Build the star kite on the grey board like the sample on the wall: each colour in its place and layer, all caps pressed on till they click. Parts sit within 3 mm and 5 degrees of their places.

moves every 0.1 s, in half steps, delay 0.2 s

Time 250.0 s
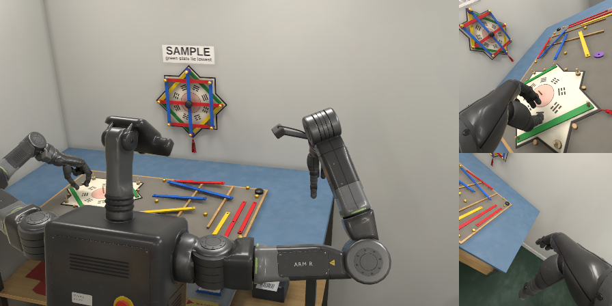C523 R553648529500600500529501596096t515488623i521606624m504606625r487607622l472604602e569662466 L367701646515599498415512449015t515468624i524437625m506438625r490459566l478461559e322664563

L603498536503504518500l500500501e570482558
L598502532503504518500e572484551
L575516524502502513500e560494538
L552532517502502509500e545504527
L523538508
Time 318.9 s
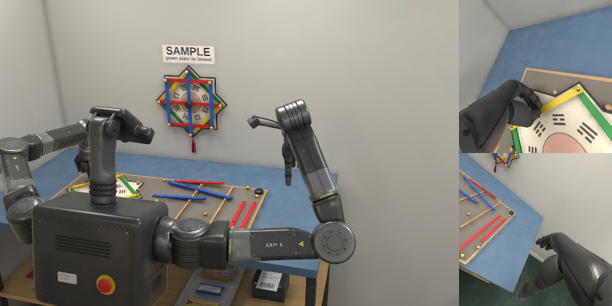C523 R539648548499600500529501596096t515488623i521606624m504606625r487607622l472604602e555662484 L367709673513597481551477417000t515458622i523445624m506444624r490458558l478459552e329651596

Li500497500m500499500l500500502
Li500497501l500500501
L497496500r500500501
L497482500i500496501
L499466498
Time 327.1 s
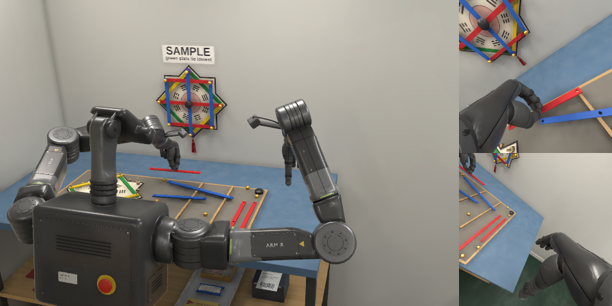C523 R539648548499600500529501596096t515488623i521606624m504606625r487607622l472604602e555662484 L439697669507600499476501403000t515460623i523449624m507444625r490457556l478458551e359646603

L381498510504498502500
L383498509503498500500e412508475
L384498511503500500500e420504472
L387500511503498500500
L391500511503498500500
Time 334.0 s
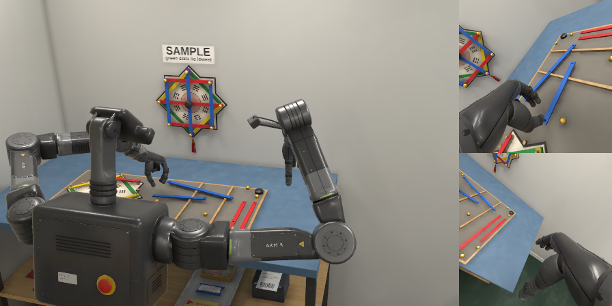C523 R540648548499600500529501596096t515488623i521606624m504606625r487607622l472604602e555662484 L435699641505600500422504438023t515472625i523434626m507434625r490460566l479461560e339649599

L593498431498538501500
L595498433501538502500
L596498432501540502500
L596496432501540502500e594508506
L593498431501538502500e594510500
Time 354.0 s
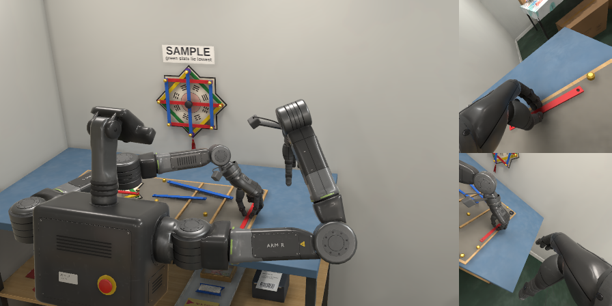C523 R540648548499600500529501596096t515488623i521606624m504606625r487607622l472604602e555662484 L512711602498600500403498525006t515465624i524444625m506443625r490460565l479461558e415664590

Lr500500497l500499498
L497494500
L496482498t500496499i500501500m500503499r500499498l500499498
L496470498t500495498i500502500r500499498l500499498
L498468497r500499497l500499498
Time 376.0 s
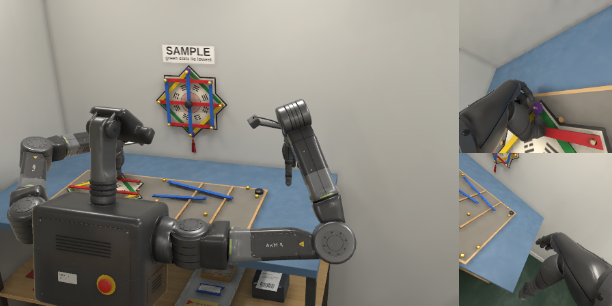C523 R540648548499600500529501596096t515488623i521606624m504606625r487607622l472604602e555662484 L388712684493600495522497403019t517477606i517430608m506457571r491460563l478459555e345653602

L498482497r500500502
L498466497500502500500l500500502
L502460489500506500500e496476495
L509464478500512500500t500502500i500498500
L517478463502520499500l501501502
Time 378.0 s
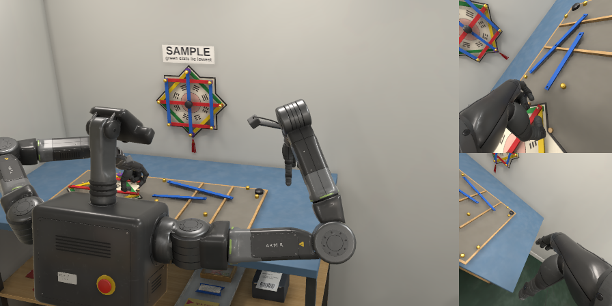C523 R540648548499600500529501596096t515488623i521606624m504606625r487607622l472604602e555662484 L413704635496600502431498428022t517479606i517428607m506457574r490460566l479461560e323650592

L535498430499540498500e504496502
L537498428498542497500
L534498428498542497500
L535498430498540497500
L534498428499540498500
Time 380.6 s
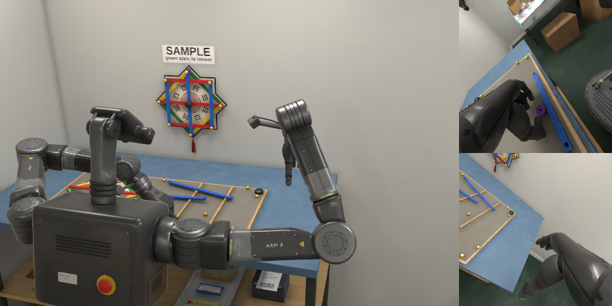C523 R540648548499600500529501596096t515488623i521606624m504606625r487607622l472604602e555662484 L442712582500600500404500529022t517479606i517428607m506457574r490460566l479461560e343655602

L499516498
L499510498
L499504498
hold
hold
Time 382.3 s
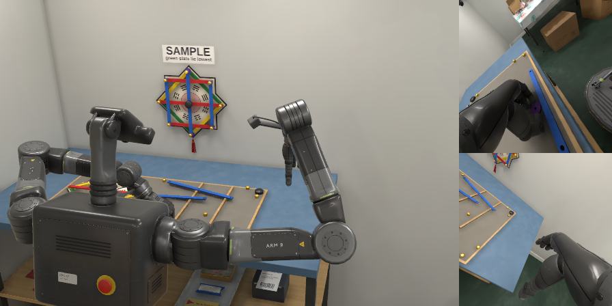C523 R540648548499600500529501596096t515488623i521606624m504606625r487607622l472604602e555662484 L442716581500600500404500529011t517473607i518437608m506457574r490460566l479461559e343657602

L497482500m500500497r500500497l500500497
L499474498m500500497r500500497
L499470498i501504498m500500497l501499498
L499474498m500500497r500499498
L497478500
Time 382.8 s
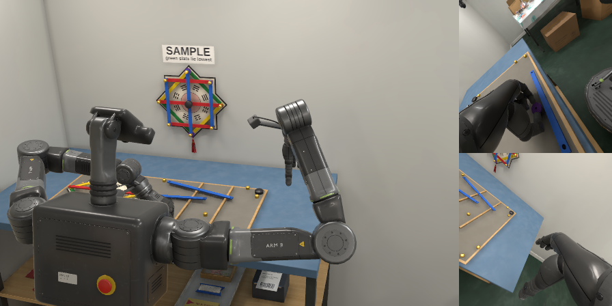C523 R540648548499600500529501596096t515488623i521606624m504606625r487607622l472604602e555662484 L442713581500600500404500529010t517471607i518437608m506457569r490460562l479461556e343656602

L497486500m500499499l500499499
hold
Lr500499499
hold
hold
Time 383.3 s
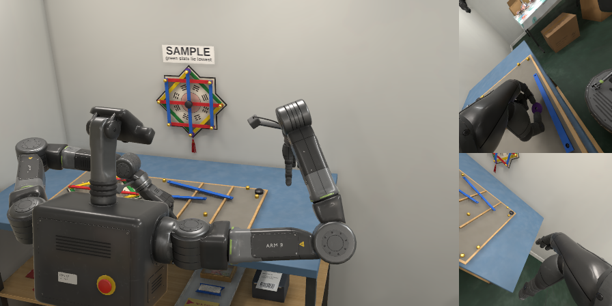C523 R540648548499600500529501596096t515488623i521606624m504606625r487607622l472604602e555662484 L442709581500600500404500529010t518471607i518437608m506456566r490459560l479459554e342654602

L496484498
L493470500
L477468509502496499500e479482488
L460478520502492499500
L435488533502486499500
L415494543503482500500
L402498549503480500500e403514449
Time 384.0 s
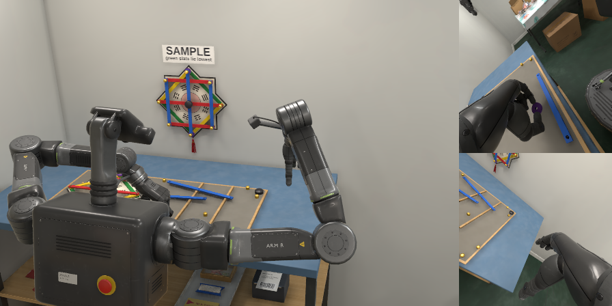C523 R540648547499600500529501596096t515488623i521606624m504606625r487607622l472604602e555662484 L438704583500600501404500527010t518471607i518437608m506456566r490459560l479459554e338652600

L399500552503480500500e402514441
L397500553503480500500
L397498553503480500500
L396498554503478500500
L397498553503478500500
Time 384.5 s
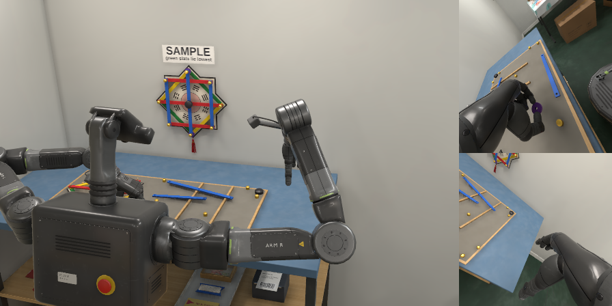C523 R539648548499600500529501596096t515488623i521606624m504606625r487607622l472604602e555662484 L412704597500600503400500508010t518471607i518437608m506456566r490459559l479459554e310657583

L397498553504478502500
L397498553504480502500
L400498553504480502500
L407500549503480500500
L421500541503484500500
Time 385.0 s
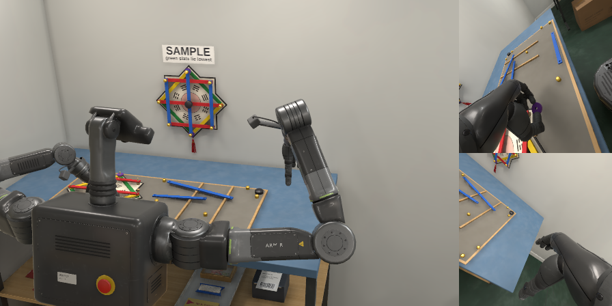C523 R539648548499600500529501596096t515488623i521606624m504606625r487607622l472604602e555662484 L386704611500600506401500490010t518471607i518437608m506456566r490459559l479459554e296663566

L435502533503486500500
L460508520
L480514510501496502500
L494512502
hold
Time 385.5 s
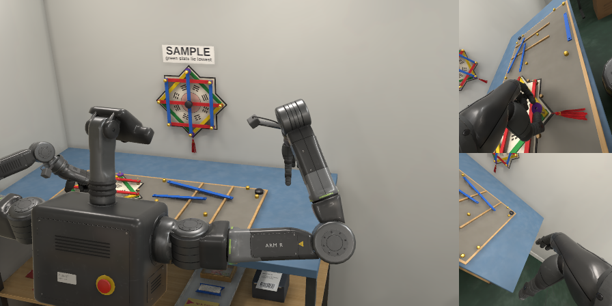C523 R539648548499600500529501596096t515488623i521606624m504606625r487607622l472604602e555662484 L370705620499600508402501478010t518471607i518437608m506456566r490459559l479459554e292665560

hold
hold
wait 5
L502500499498500501500
L502500499496500501500
L503502500493500500500
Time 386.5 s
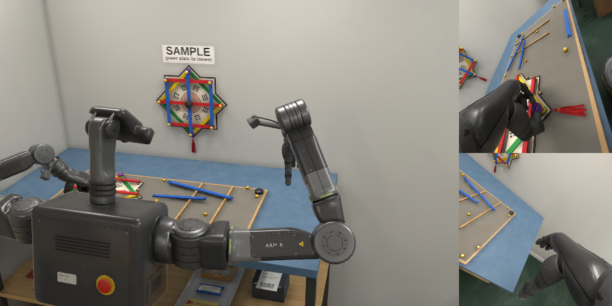C523 R539648548499600500529501596096t515488623i521606624m504606625r487607622l472604602e555662484 L369706620498600508403500478010t518471607i518437608m506456566r490459559l479459554e292665559

hold
L500504500497500500500
L499506498
L499508498
L499506498
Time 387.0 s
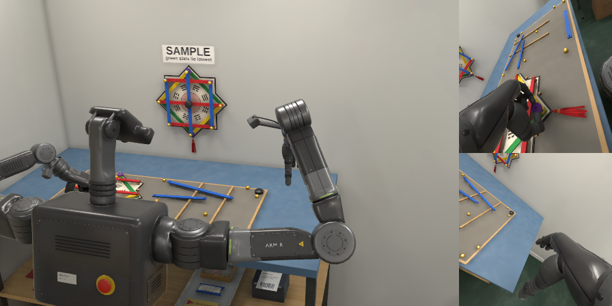C523 R539648548499600500529501596096t515488623i521606624m504606625r487607622l472604602e555662484 L370707620498600504402499478010t518471607i518437608m506456566r490459559l479459554e293665561

L499506498
L499506498
hold
hold
hold
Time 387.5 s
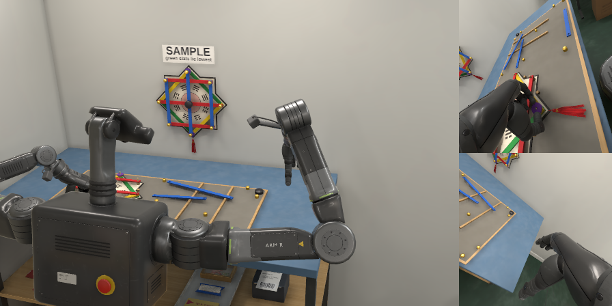C523 R539648548499600500529501596096t515488623i521606624m504606625r487607622l472604602e555662484 L370709620498600504403499478010t518471607i518437608m506456566r490459559l479459554e293665561

L500504497t499496498i501506498m500500499r500499499l500500499
L500508497t499495497i501507497m500500498r500499498l500500498
L499510498t499494497i501508497m500500497
L499508498t500495498i501506498m500500498
Lt500499499i500502499m500500501r500500501l500500501
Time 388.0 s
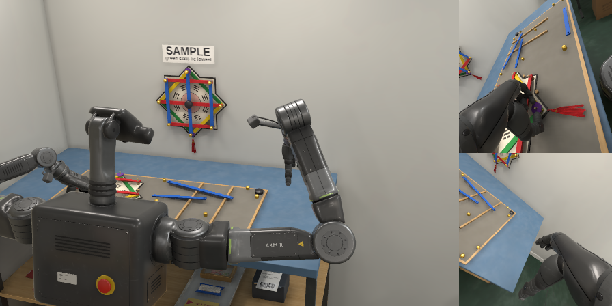C523 R539648548499600500529501596096t515488623i521606624m504606625r487607622l472604602e555662484 L370711620498600504403499478010t517471607i518436608m506456565r490458558l478459552e293665561

Lt500501500i500499500m500500502
Lt500502500i500498500
Lt500503500i500497500
L500498500t500504500i500495500m500500502r500501501l500500501
Lt499504500i499495500m500501505r500502503l501501504
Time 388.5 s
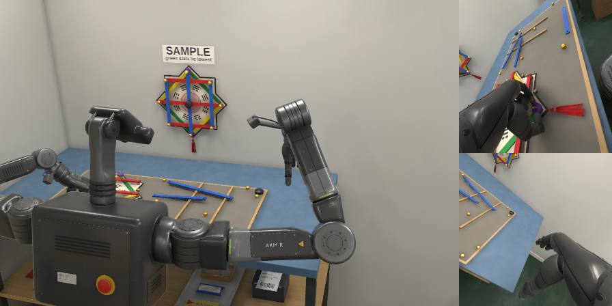C523 R539648548499600500529501596096t515488623i521606624m504606625r487607622l472604602e555662484 L370712620498600504402499478012t517472607i518435608m506456566r490458559l478459553e293665561

Lm500500506r500501505
Li500498499m500500505l500500503
Li500499499m500500504r500500504l500500502
L499496498
L499484498
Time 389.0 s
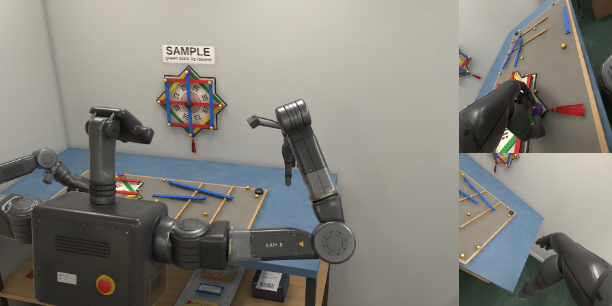C523 R539648548499600500529501596096t515488623i521606624m504606625r487607622l472604602e555662484 L370712620498600504403499478019t516477607i517430608m506456573r490459564l478460557e293665561

L499468498497500500500l500501501
L499450498496500498500
L500442500495500496500
L500448500l500500501
L500464500e502490506
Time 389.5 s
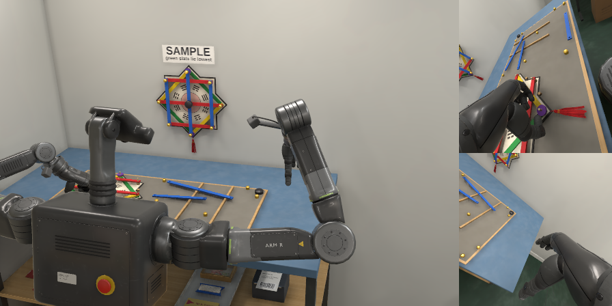C523 R539648548499600500529501596096t515488623i521606624m504606625r487607622l472604602e555662484 L370705620499600502402500478019t516477607i517429607m506456574r491460566l478461559e293665561

L499482498497500500500e500492503
Le498494501
hold
hold
hold
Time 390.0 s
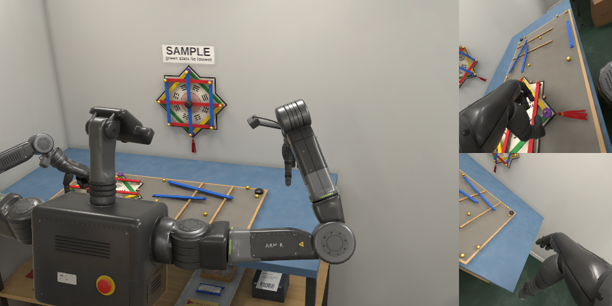C523 R539648548499600500529501596096t515488623i521606624m504606625r487607622l472604602e555662484 L370699620500600500403500478019t516477607i517429607m506456574r491459566l478461560e294663562

Lt501500501i500499502m500500501
Lt501505508i500492511m499499512
Lt501517516i501479517m498487534
Lt501528515i505471513m499457547
Lt499528508i506479506m501443537
Lt499519501i505490501m502452516
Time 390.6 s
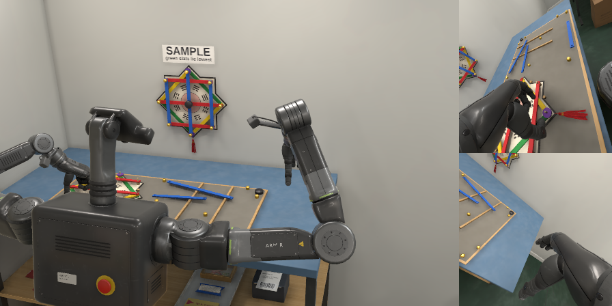C523 R539648548499600500529501596096t515488623i521606624m504606625r487607622l472604602e555663485 L370699620500600500403500478053t518493622i518407624m505443609r491459566l478461560e294663562

Lt498508499i503495500m502475502
Lt498503499m500491499
hold
L508498501500496500500t499494501i500505500m500506499
L521498505500492500500t500489501i500511500m500512500
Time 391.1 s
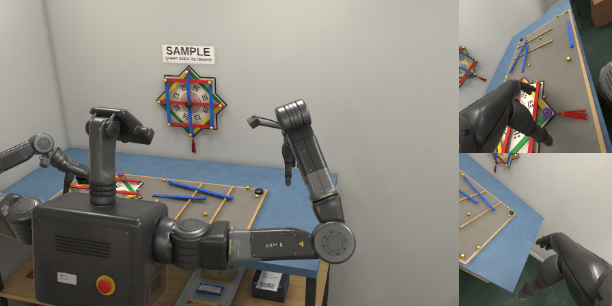C523 R539648548499600500529501596096t515488623i521606624m504606625r487607622l472604602e555663484 L370699620500600500403500478096t515512623i524396625m506394625r491459566l478461560e294663562

L543498508500484500500t500488501i500510500m500512500
L564498513500474500500t500488500i500506498m500513500
L583498516500468500500t500488500i500507499m500512500
L596498519497462500500t500488500i500512500m500512500
L601498520497460500500t500487500i500513500m500512500e554468567
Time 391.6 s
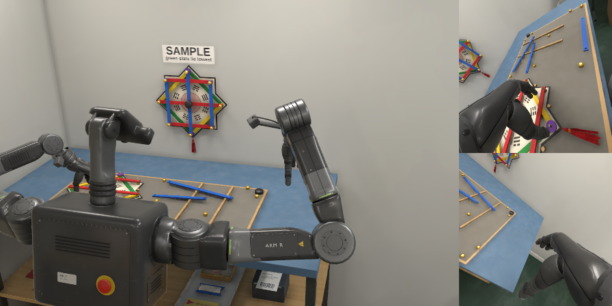C523 R539648548499600500529501596096t515488623i521606624m504606625r487607622l472604602e555663484 L382699623500600499408499462069t515495624i523409625m506413625r491459566l478461560e298660570

L603498521499458498500t500489500i500512500m500512500
L604496523499458498500t500490500i500512500m500512500
L604498520499458498500t500491500i500512500m500510500
L603498521499460498500t500491500i500505500m500505500
L601498520500458497500t500497500i500505500m500503500e600466558
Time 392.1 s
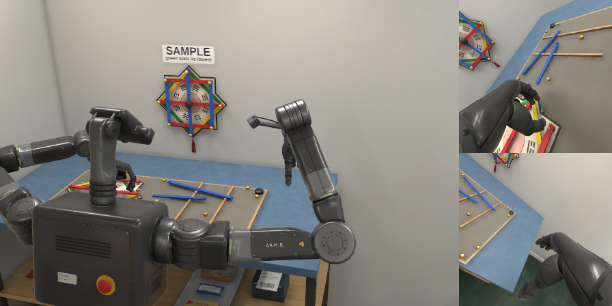C523 R539648548499600500529501596096t515488623i521606624m504606625r487607622l472604602e555663485 L406699628501600496424498434036t515480624i523428625m506430625r491459566l478461560e311654584

L600498521500458497500t500497500
L603498521499458498500t500497499m500503499l501500499
L600498521499460498500t500498500m500501500l501500500
L597498521500460497500
L583502516500464497500e606488519
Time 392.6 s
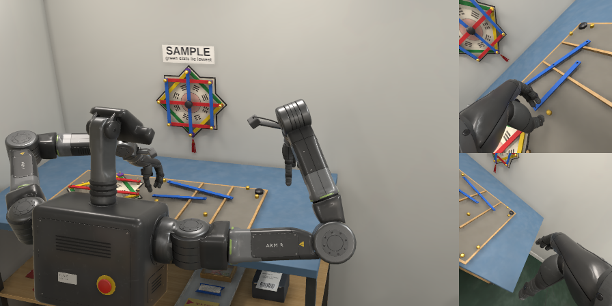C523 R540648548499600500529501596096t515488623i521606624m504606625r487607622l472604602e555662484 L432699634503600496452498412023t515472624i523435625m506435625r491459566l479461559e337647599

L567510513499472498500e590492511
L542516509500482500500
L520522503502492499500
L506520501502496499500
hold
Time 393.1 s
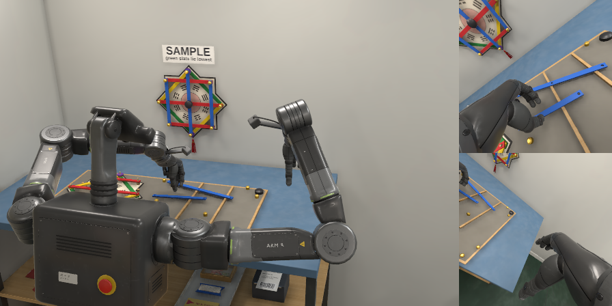C523 R540648548499600500529501596096t515488623i521606624m504606625r487607622l472604602e555662484 L450702638505600496475497403022t515472624i523435625m506435625r491459566l479461560e362645603

L497502500
hold
hold
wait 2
L498506497
L498514497
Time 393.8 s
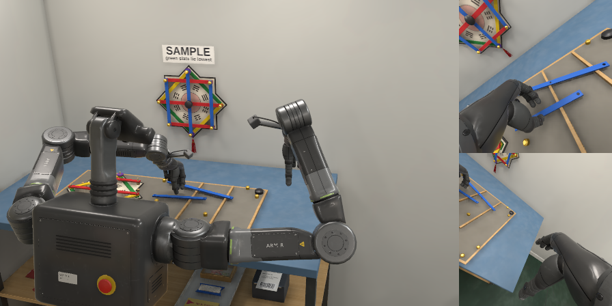C523 R540648548499600500529501596096t515488623i521606624m504606625r487607622l472604602e555662484 L450704638505600497476498403022t515472624i523435625m506435625r491459566l479461560e363646604

L498520497
L497520500
L497516500
L497510500
hold
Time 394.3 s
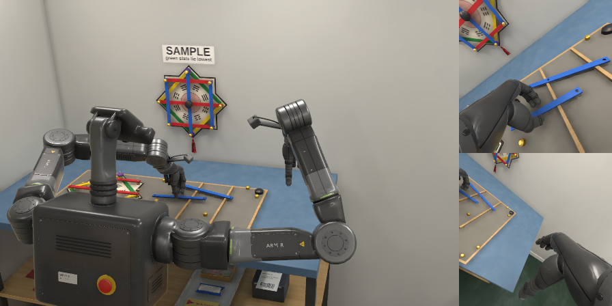C523 R540648548499600500529501596096t515488623i521606624m504606625r487607622l472604602e555662484 L450709638505600497476498403022t515472624i523435625m506435625r491459566l479461560e363649604

hold
Lt500497500i500502500m500503500
Lt500495500i500505500m500505500
Lt500495500m500505500
Lt500495500i500505500m500505500
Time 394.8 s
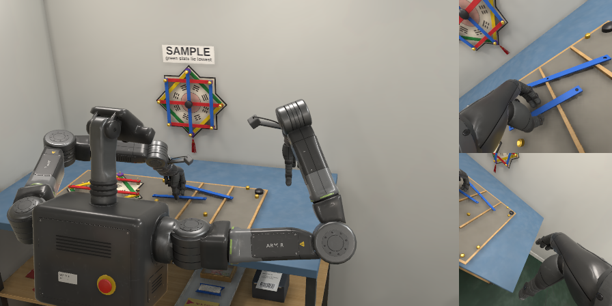C523 R540648548499600500529501596096t515488623i521606624m504606625r487607622l472604602e555662484 L450710638505600497476498403020t515471625i523436625m506436625r491459566l479461560e363649605

Lt500495500i500505500m500505500
Lt500495500i500505500m500505500
Lt500500499i500505500m500500499
Lt500496498i500502499m500502498
L498500497t501491497i499503498m500504498r500500498l500500498
